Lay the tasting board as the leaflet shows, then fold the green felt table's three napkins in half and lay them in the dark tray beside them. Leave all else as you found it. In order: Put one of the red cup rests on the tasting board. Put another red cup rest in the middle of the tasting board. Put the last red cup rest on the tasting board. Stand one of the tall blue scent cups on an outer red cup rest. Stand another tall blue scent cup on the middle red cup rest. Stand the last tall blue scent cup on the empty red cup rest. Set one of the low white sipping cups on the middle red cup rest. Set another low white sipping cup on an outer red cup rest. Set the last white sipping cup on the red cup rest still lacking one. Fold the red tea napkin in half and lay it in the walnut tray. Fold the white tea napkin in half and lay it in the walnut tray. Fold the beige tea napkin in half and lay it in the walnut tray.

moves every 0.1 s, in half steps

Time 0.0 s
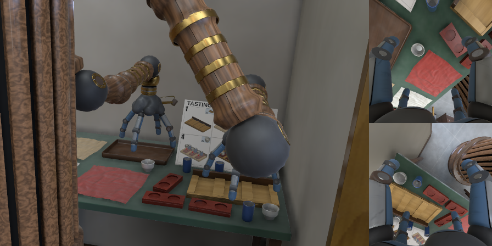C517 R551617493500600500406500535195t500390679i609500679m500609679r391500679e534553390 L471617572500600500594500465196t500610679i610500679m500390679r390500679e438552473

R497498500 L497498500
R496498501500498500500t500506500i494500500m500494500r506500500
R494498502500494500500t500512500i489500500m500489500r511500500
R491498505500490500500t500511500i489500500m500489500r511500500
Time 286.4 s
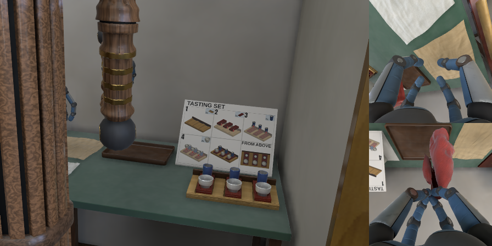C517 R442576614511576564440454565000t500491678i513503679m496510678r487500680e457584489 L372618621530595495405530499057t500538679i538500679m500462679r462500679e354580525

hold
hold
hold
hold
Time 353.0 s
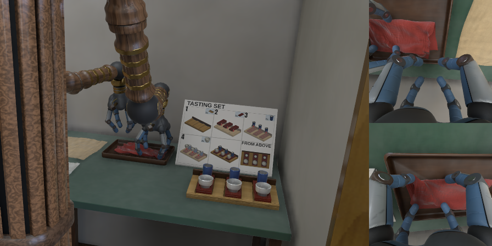C517 R473651628490600502443493582109t500431677i564500678m500560679r434499677e471573522 L436633654509599512419514443060t500540679i539500679m500460679r460500679e380560553

R495504497t500480499r474501499
R495504497r482502499
R493502498t500509502i490500499m500488498r510500502
R493502498498500501500t500527500i474500495m500472494r534500499
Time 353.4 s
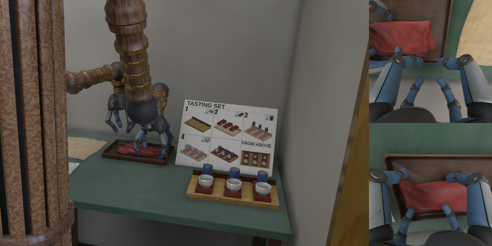C517 R472651628490600502443493582119t500421677i562500678m500560678r421500677e471574522 L436633653509599512419514443060t500540679i539500679m500460679r460500679e380560553

R493504498t500538497i461500489m500460488r551500493
R492504496t500532495i466500489m500466488r545500491
R492500499t500520497i480500495m500480495r525500495
R493498498t500508501i496500503m500496503r506500502
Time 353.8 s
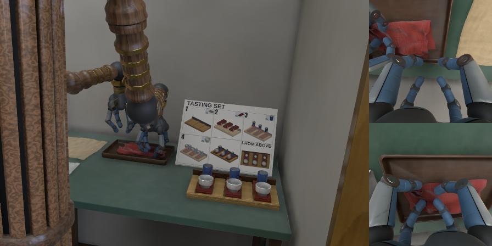C517 R471652628490599502443493582044t500459673i525500669m500523668r470500670e471573522 L436633654509599512419514443060t500540679i539500679m500460679r460500679e380560553

R493500498t500500503i505500506m500505507r495500505
R493502498t500498503i506500506m500506506r493500505
R494502499i505500504m500504505r494500504
R493504498t500498502i504500503m500503503r495500503
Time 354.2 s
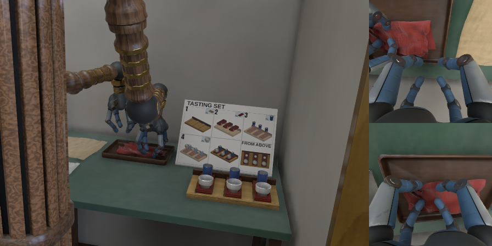C517 R470652628490599502443493582051t500459676i532500676m500529676r463500676e471573523 L436633653509599512419514443060t500540679i539500679m500460679r460500679e380560553

R493506498t500497502i503500502m500503502
R492506496i503500502r496500502
R490504498t500497502m500503501
R490504498i502500501m500502501r496500502
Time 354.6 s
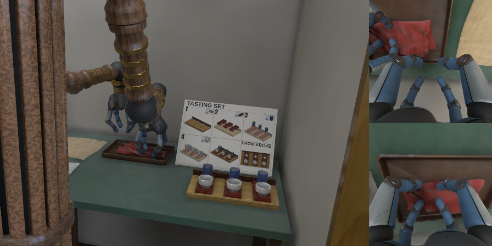C517 R470651628491600501443493582055t500457677i535500678m500532677r461499677e470573523 L436633654509599512419514443060t500540679i539500679m500460679r460500679e380560553

R492504496
R492504496m500501501
R492504496t500498501i501500500m500501501r497501501
R492504496
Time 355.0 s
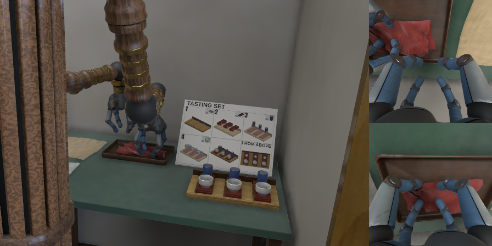C517 R469651628491600502443493582058t500456678i536500678m500534678r460499677e470573523 L436633654509599512419514443060t500540679i539500679m500460679r460500679e380560553

hold
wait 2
R497498497i501500501m500501500r498501501
R496496495t500500501i503500501m500504500
R497490497t500501501i505500501m500508501
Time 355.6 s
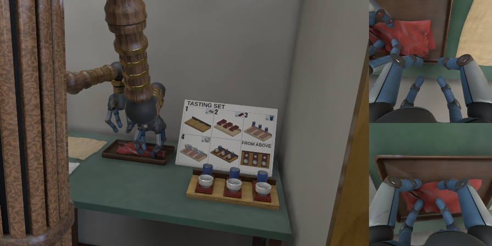C517 R468651628490599502443493582060t500455678i537500679m500535678r458499678e470574522 L436633654509599512419514443060t500540679i539500679m500460679r460500679e380560553

R497484497i505500500m500508500
R500478497501500502500t500501500i504500500
R503474497t500501500
R506474501499500498500m500501500
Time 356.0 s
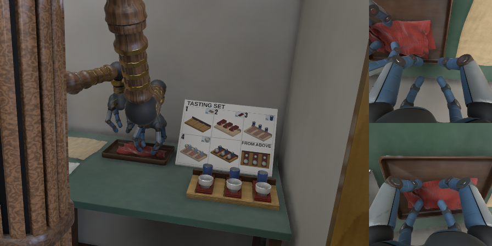C517 R468647628489599502443492582066t500457679i542500679m500542679r458500678e470574521 L436633654509599512419514443060t500540679i539500679m500460679r460500679e380560553

R507474499499500496500
R507474499498500494500
R509476498498500494500
R508474501501500494500
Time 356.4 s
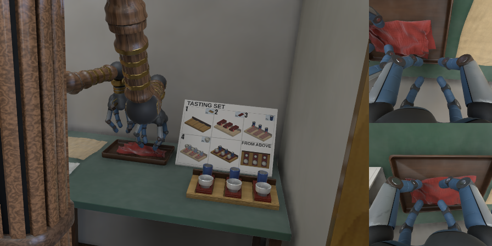C517 R471642628493600501443495582066t500457679i543500679m500542679r458500678e471573522 L436633654509599512419514443060t500540679i539500679m500460679r460500679e380560553

R509476498499500496500
R507476497498500494500
R509476498
R507480499499500496500
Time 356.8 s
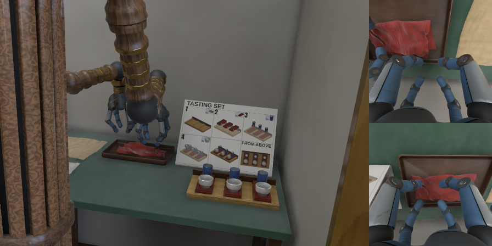C517 R473637628496600501443497582066t500457679i543500679m500542679r458500678e471573523 L436633654509599512419514443060t500540679i539500679m500460679r460500679e380560553

R507482499499500496500
R503486497499500496500
R502488499
hold
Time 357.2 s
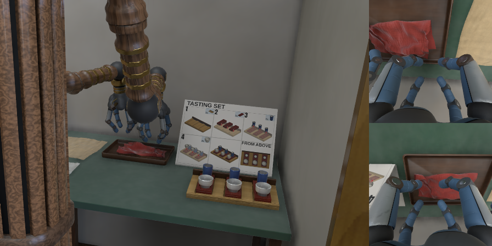C517 R474634628499600500443499582066t500457679i543500679m500542679r458500678e471573523 L436633654509599512419514443060t500540679i539500679m500460679r460500679e380560553

hold
hold
R498498494 L502500499500500497500
R495496491502500499500 L504502499502500496500
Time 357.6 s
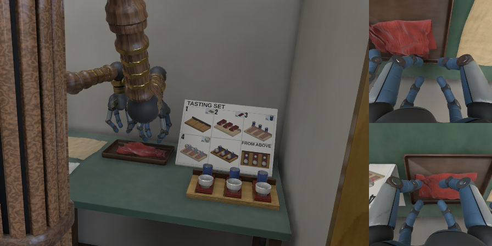C517 R475634628499600500443499582066t500457679i543500679m500542679r458500678e471573523 L436633654510599512419515443060t500540679i539500679m500460679r460500679e380560553

R494494487 L507504499503500495500
R495494484504500499500 L512504498504502492500
R494494479504500499500 L516506500506502488500
R491492476504500499500 L518510501506500488500
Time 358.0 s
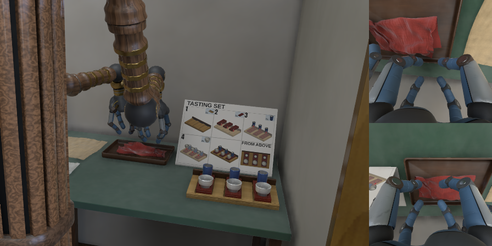C517 R474633624499600503443497582066t500457679i543500679m500542679r458500678e470575519 L440635654517597515420522444060t500540679i539500679m500460679r460500679e379562551

R491492476504500499500 L518512501506500488500
R491492476503500497500 L518510501507500487500
R491492476503500497500 L518510501507500487500
R491492476504500499500 L518510501506502488500
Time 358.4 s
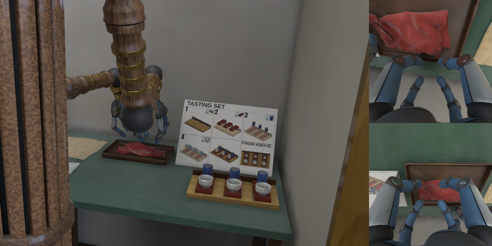C517 R472631620501600506443495582066t500457679i543500679m500542679r458500678e468578513 L445638655525595519422532446060t500540679i539500679m500460679r460500679e378563549

R491494476504500499500 L520510499506502488500
R492492478504500499500 L518512501507500487500
R491492476504500499500 L516516500507500489500
R491492476503500497500 L509518498505500493500
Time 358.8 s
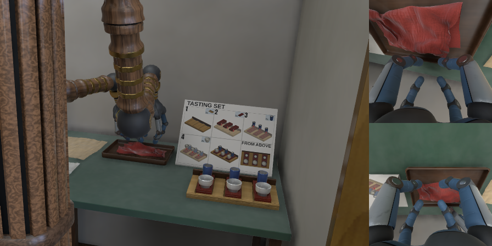C517 R471630615501600510443493582066t500457679i543500679m500542679r458500678e467580506 L449641656533592523425540448060t500540679i539500679m500460679r460500679e378565547

R491494476503500497500 L504520499502500496500
R492492478504500499500 L500522500
R491492479504500499500 L499520498
R492494483 L497516497
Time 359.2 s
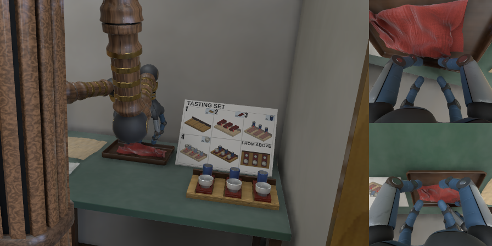C517 R469628611502599513443491581066t500457679i543500679m500542679r458500678e465582500 L450646656534591523425541448060t500540679i539500679m500460679r460500679e378564548

R494496487502500499500 L497512497
R497496490 L499508498
R498498494502500499500
hold
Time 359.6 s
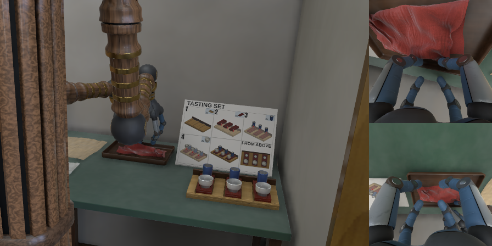C517 R469628609503599514443490581066t500457679i543500679m500542679r458500678e464583498 L450648656534591523425541448060t500540679i539500679m500460679r460500679e378564548

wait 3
L499500498
hold
L496502498
hold
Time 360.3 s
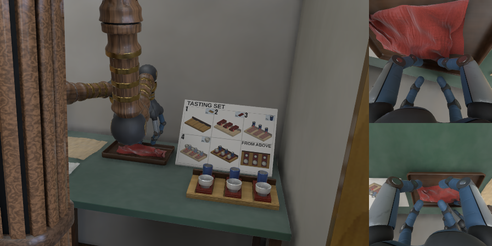C517 R469628609503599514443490581066t500457679i543500679m500542679r458500678e464583498 L450648656534591523425541448059t500539678i539500679m500460679r460500679e378564548

hold
L499500498
hold
Lt500502501
L497500497
L495500497t500503501
L489498496
L485500494
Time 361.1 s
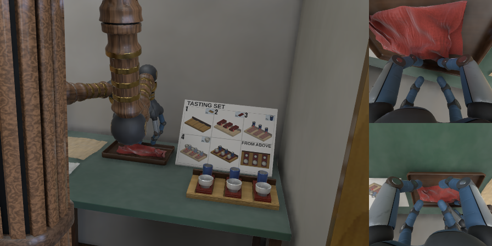C517 R469628609503599514443490581066t500457679i543500679m500542679r458500678e464583498 L449648655533591523425541448059t500539678i539500679m500460679r460500679e377565548

L484500493t500503501
L484500493
L483500495t500504502
L483500495
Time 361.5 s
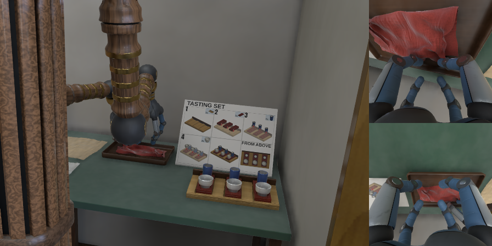C517 R469628609503599514443490581066t500457679i543500679m500542679r458500678e464583498 L446648654534591523425541448059t500539678i539500679m500460679r460500679e375566546

L484500493t500504502
L484502493
L485502494t500505501
L488500494
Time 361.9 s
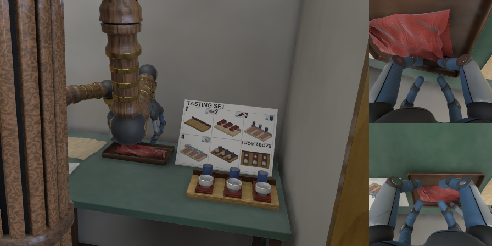C517 R469628609503599514443490581066t500457679i543500679m500542679r458500678e464583498 L443648653533591523425541448059t500539679i539500679m500460679r460500679e373568544

L491500495
Lt500505502
hold
hold
L499496498
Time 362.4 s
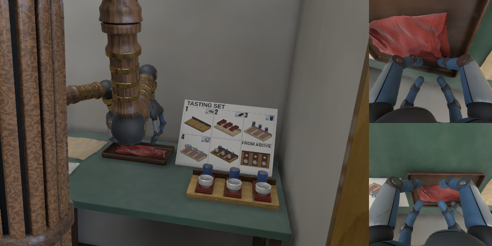C517 R469628609503599514443490581066t500457679i543500679m500542679r458500678e464583498 L442648653533591523425541448060t500539679i539500679m500460679r460500679e373569544

L499492498
L499486498t500504501
L499478498
L497472497t500498499
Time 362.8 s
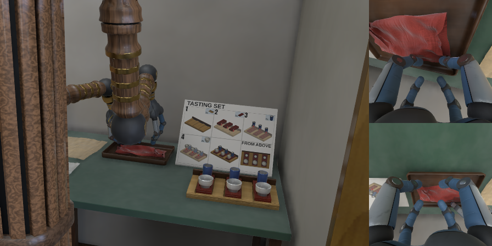C517 R469628609503599514443490581066t500457679i543500679m500542679r458500678e464583498 L442646653533591523425541448064t500544680i539500679m500460679r460500679e372569543

L496470495500500500500t500496499
L492472491498500504500t500496499
L490476490496500508500
L486480486494500512500
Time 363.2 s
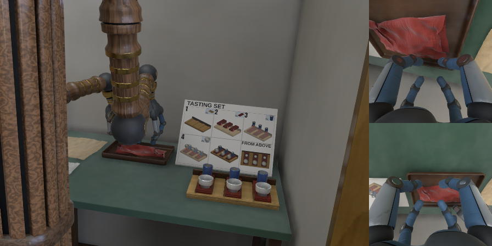C517 R469628609503599514443490581066t500457679i543500679m500542679r458500678e464583498 L440640652531592522424538447060t500540679i539500679m500460679r460500679e372569542

L483480483493500516500
L482480481493500516500
L483482483494498515500
L482484481494498515500
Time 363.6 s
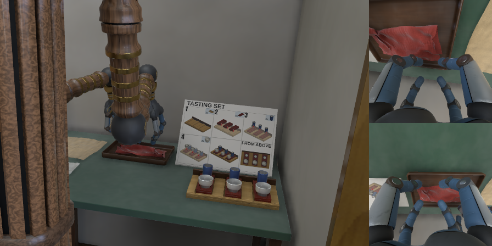C517 R469628609503599514443490581066t500457679i543500679m500542679r458500678e464583498 L436636648520596518421527445060t500540679i540500679m500460679r460500679e373569543

L482482481494500515500
L483480483494500515500
L483482483494500515500
L486486483493500513500
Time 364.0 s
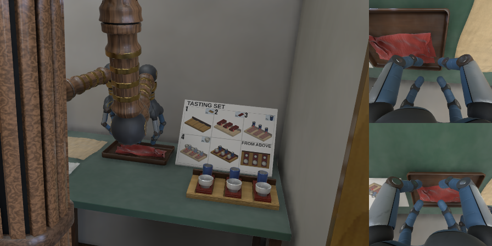C517 R469628609503599514443490581066t500457679i543500679m500542679r458500678e464583498 L433633644509599514419516444060t500540679i540500679m500460679r460500679e375568543

L486488486494498512500
L488490489496498508500
L491492492497500505500
hold
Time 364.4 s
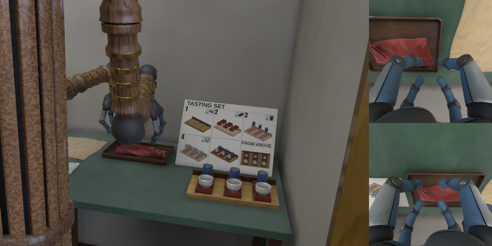C517 R469628609503599514443490581066t500457679i543500679m500542679r458500678e464583498 L430631641503599510418508443060t500540679i540500679m500460679r460500679e376567544

hold
L499498498
hold
hold
L500500500502500499500
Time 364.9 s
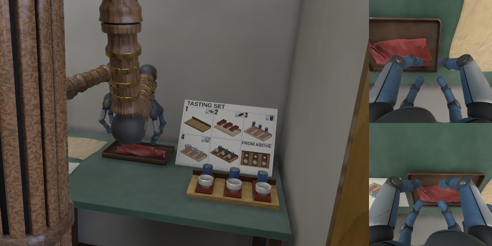C517 R469628609503599514443490581066t500457679i543500679m500542679r458500678e464583498 L430631642502599510418508443060t500540679i540500679m500460679r460500679e376567544

L503502503502500496500
L506506508504500492500
L507508512505500491500
L510512515506500488500
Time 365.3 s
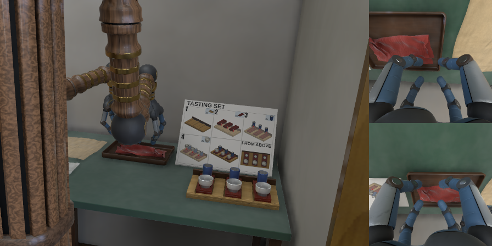C517 R469628609503599514443490581066t500457679i543500679m500542679r458500678e464583498 L432632644508599513419514443060t500540679i540500679m500460679r460500679e375567544

L511514517506502488500
L513514516507502487500
L514512517506500485500
L513514516506500485500
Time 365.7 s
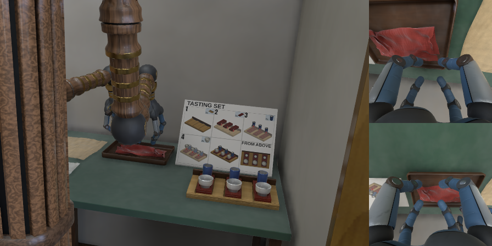C517 R469628609503599514443490581066t500457679i543500679m500542679r458500678e464583498 L436636649518597517420524445060t500540679i540500679m500460679r460500679e374568544

L512512518507500484500
L512514518509500485500
L511514517507502487500
L510516515506502485500
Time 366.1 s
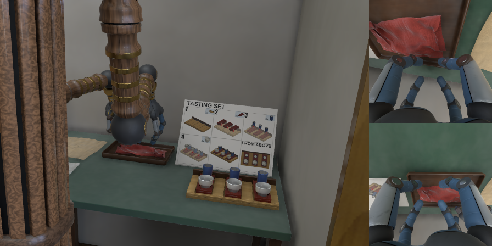C517 R469628609503599514443490581066t500457679i543500679m500542679r458500678e464583498 L439639653528594521423535447060t500540679i540500679m500460679r460500679e373568544

L510516515506500485500
L506522508505500491500
L503524503
L500522500
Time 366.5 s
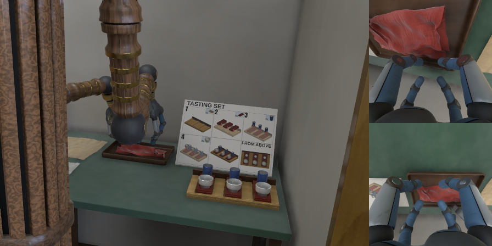C517 R469628609503599514443490581066t500457679i543500679m500542679r458500678e464583498 L441645655533591523425541448060t500540679i540500679m500460679r460500679e372568545

L499518498
L499514498
L499510498
hold
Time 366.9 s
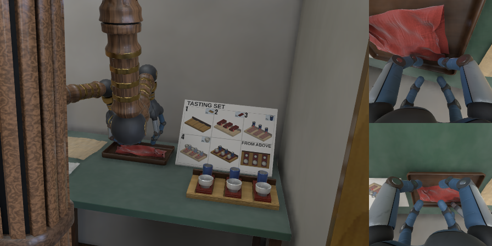C517 R469628609503599514443490581066t500457679i543500679m500542679r458500678e464583498 L441648655533591524425541448060t500540679i540500679m500460679r460500679e373568545

hold
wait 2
L500500497
L499502498
hold
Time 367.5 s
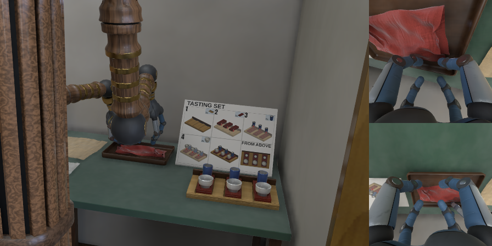C517 R469628609503599514443490581066t500457679i543500679m500542679r458500678e464583498 L441648655533591524425541448060t500539679i540500679m500460679r460500679e373568545

hold
hold
L499500496t500501500
L497500493
L496500488
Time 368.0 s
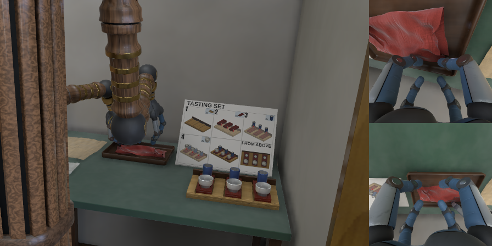C517 R469628609503599514443490581066t500457679i543500679m500542679r458500678e464583498 L441648655533591524425541448059t500539678i540500679m500460679r460500679e372568545

L496502485
L496502485t500502501
L496500485t500503501
L494502487t500504501
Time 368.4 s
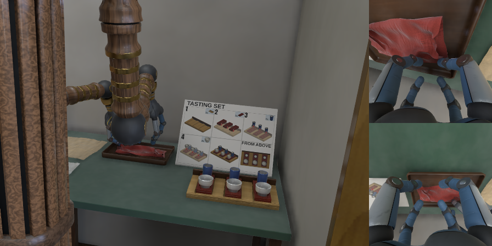C517 R469628609503599514443490581066t500457679i543500679m500542679r458500678e464583498 L440648652533591524425541448059t500538678i540500679m500460679r459498679e371570542

L494502487t500504501
L496502488
Lr502504500
Lt500504502
Lr504506499
hold
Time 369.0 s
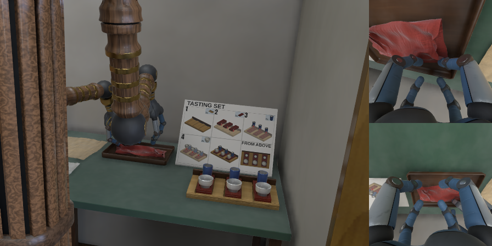C517 R469628609503599514443490581066t500457679i543500679m500542679r458500678e464583498 L440648651533591524425541448060t500539679i540500679m500460679r458497679e370571541

L499498498r504506499
L497494497r505507499
L496488495
L496480495499498498500r505504498
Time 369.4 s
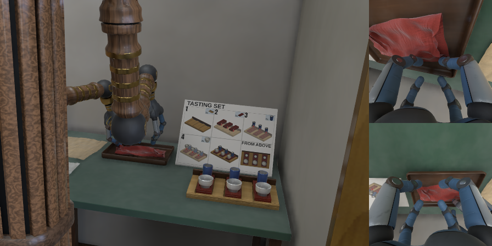C517 R469628609503599514443490581066t500457679i543500679m500542679r458500678e464583498 L440647650533591524425541448063t500543680i540500679m500460679r460502679e370571540

L495470497497498500500t500498499
L492466493t500497499r500498500
L488468489497500505500r498497501
L483474483493500513500r498497501
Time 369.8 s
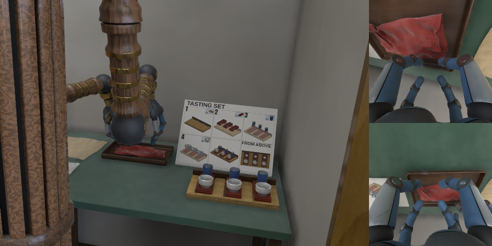C517 R469628609503599514443490581066t500457679i543500679m500542679r458500678e464583498 L438641649532592522425539447061t500540679i540500679m500460679r462502678e370571540

L478478479493500516500
L477478478494498518500r499499500
L476480476494498518500
L477480478493500516500
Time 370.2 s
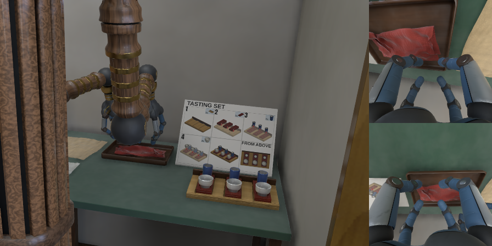C517 R469628609503599514443490581066t500457679i543500679m500542679r458500678e464583498 L433636644520596518421526444060t500540679i540500679m500460679r461500679e371571539

L477482478493500516500
L477480478493500516500
L478482476493500516500
L481484479493500513500
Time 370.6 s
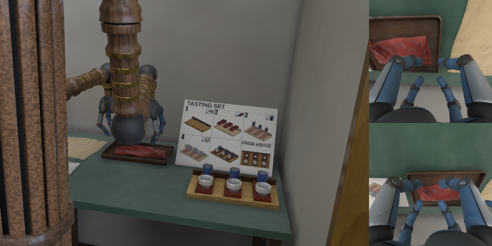C517 R469628609503599514443490581066t500457679i543500679m500542679r458500678e464583498 L428633639508599512419514443060t500540679i540500679m500460679r461500679e371571540

L485488484496500511500
L488490489496500508500
L494494492497500505500
hold
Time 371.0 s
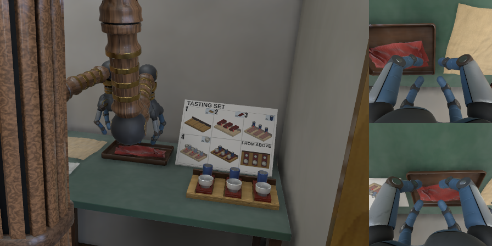C517 R469628609503599514443490581066t500457679i543500679m500542679r458500678e464583498 L426631637502600510418507443060t500540679i540500679m500460679r461500679e372571540

hold
R489498496t500503500i497500500m500498500r502500500 L488498494t500498500i498500500m500502500r502500500
R477498493498500501500t500505500i495500500m500496500r504500500 L476496489t500496498i495500498m500505498r505500498
R464498490m500496500 L462496484t500498500i498500500m500501500r501500500
